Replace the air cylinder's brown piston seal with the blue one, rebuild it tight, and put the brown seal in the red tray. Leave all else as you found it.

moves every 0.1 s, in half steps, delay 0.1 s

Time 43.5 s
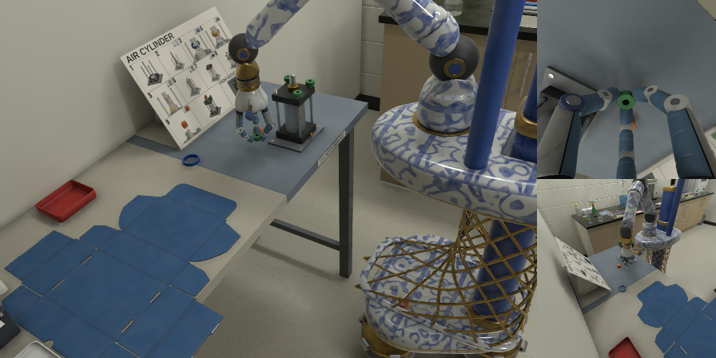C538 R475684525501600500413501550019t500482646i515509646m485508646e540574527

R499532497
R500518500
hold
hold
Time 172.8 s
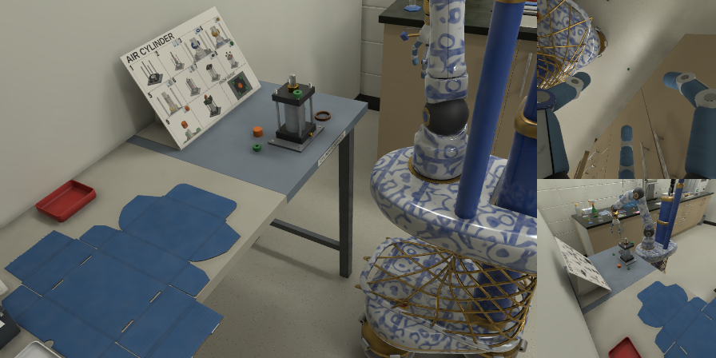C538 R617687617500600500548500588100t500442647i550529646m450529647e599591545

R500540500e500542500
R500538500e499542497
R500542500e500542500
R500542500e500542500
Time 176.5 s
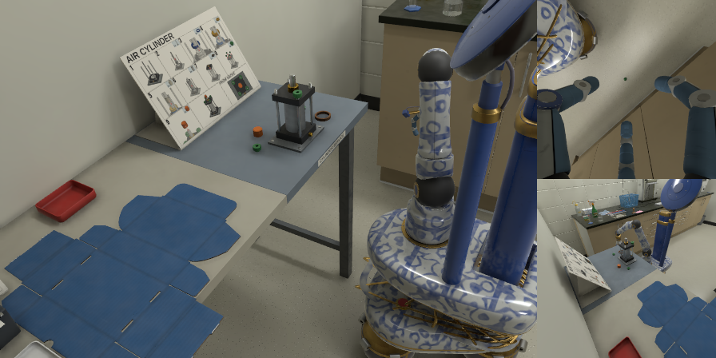C538 R626762618499600499532501595074t500455647i538522646m461523647e603658556

R554594504501468498500t500512500i490494500m511494500
R556594502503468499500t500512500i490494500m511494500
R557596503503470499500t500505499i494497499m507496498
R554596504500470500500t500517494i479488491m521488491
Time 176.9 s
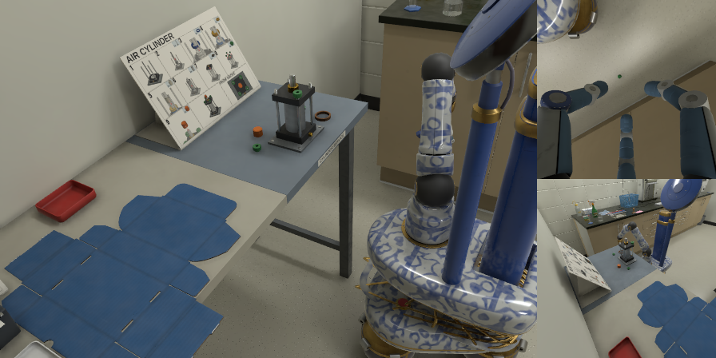C538 R636780619500600499512501599049t500467647i528516646m471517647e608664565

R554596504500468500500t500502500i499499500m502499500
R556594502503468499500t500511497i487492495m513492495
R553594503503466499500t500495503i508505504m492504504
R552596504503464499500t500496502
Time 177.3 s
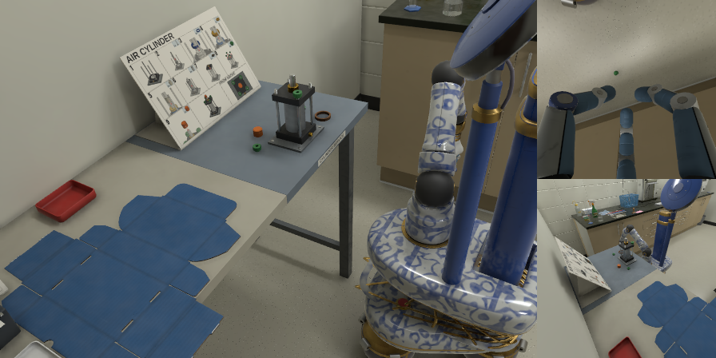C538 R650803620500600499486501599023t500478644i516509643m484509643e624680578

R549594505503466499500
R547594504501466498500
R546594506501470498500
R545598507503474499500m499501500
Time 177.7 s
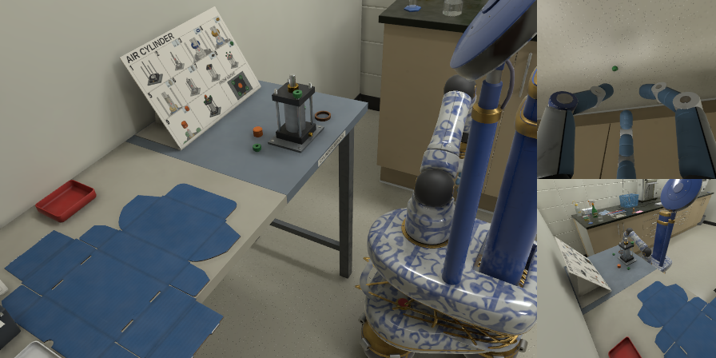C538 R660824621500600499461501592039t500472647i523514646m476513646e636697583

R543602506503474499500
R541602507501472498500
R538600507501472498500
R538596507503470499500
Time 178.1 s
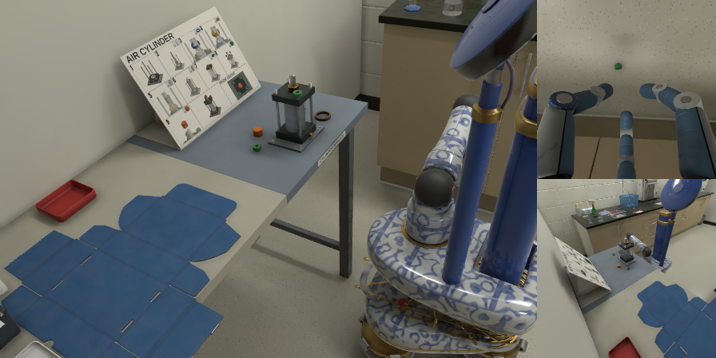C538 R668843622500600499446501584040t500472647i524514646m476514646e643713585

R530578505503476499500
R521556504503484499500
R511528505501492498500
R503508502
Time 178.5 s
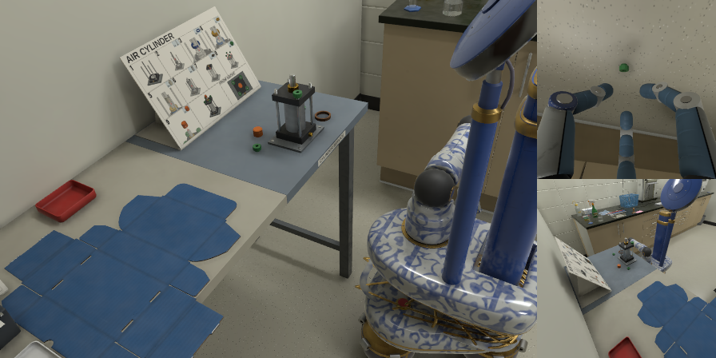C538 R675860623499600499432500573040t500472647i524514646m476514646e649732584

hold
hold
hold
hold
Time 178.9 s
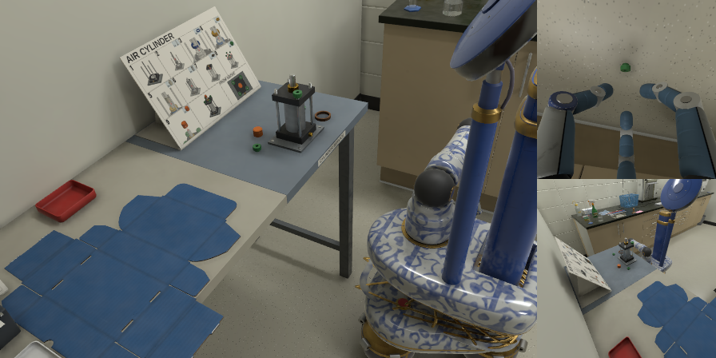C538 R675861623500600499431500572040t500472647i524514646m476514646e649733584

R500504500
R500516500e503514499
R500532500e502530497
R500544500e500544500
R500552500e500552500
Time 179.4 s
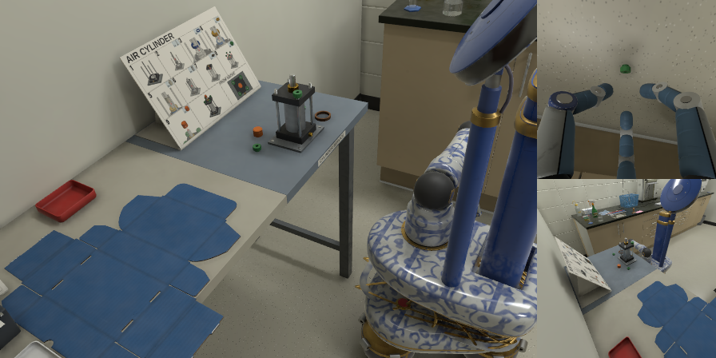C538 R675866623500600500431500572040t500472647i524514646m476514646e649739584

R500556500e500556500
R500550500e500548500
R500544500e500542500
R500540500e500540500
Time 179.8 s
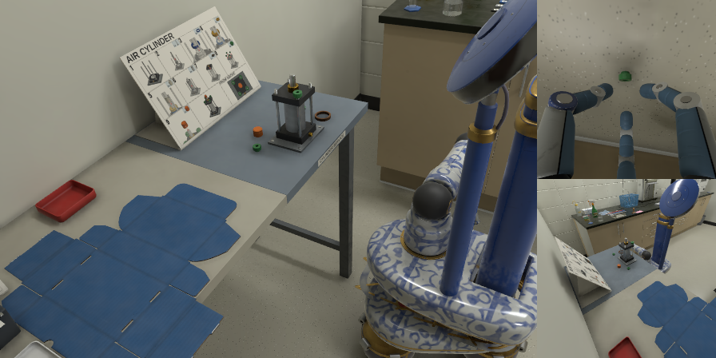C538 R675878623500600500431500572040t500472647i524514646m476514646e649750584

R500532500e500532500
R500516500e500516500
Re499506502
hold
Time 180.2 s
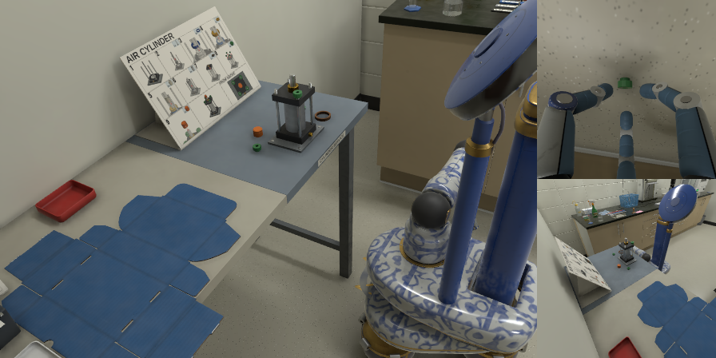C538 R675883623500600500431500572040t500472647i524514646m476514646e649755584

hold
hold
R499510494
R499518487
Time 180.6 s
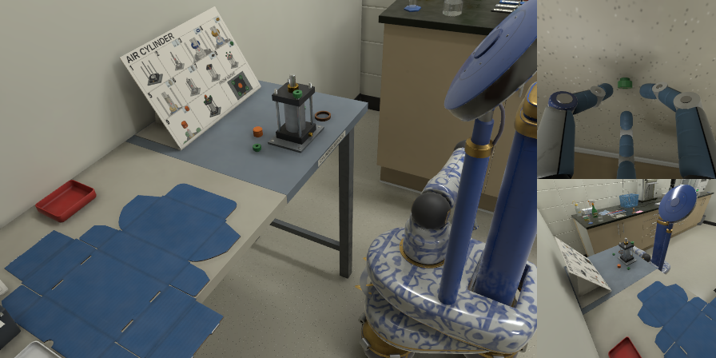C538 R675884623500600500431500572040t500472647i524514646m476514646e649755584

R498522485
R497522486
R497518486
R497510486
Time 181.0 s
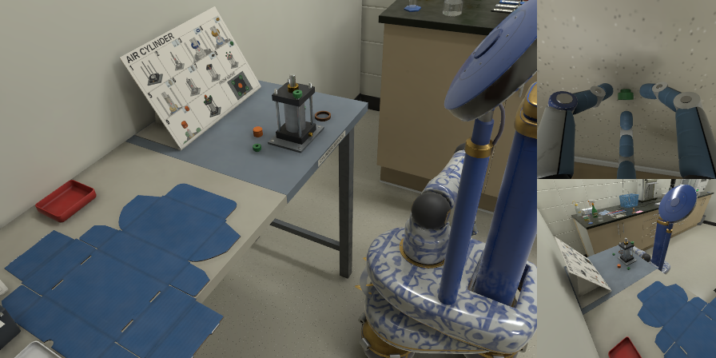C538 R675889620500600499431500572040t500472647i524514646m476514646e650758584

R497504486
R497502486
R498500489
R496498491
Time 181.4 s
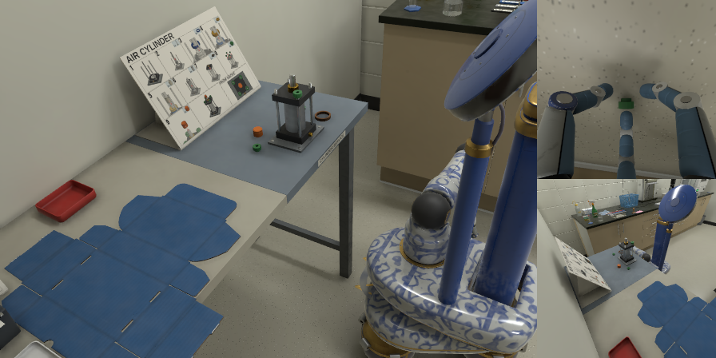C538 R674889617500600500431500572040t500472647i524514646m476514646e650757583

R498498492
R498498492
R496498491
R498498492
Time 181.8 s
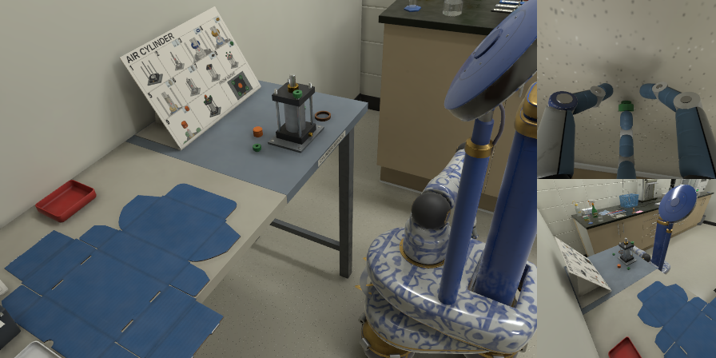C538 R673889615500600500431500572040t500472647i524514646m476514646e651756583

hold
R499500497
hold
R500500500
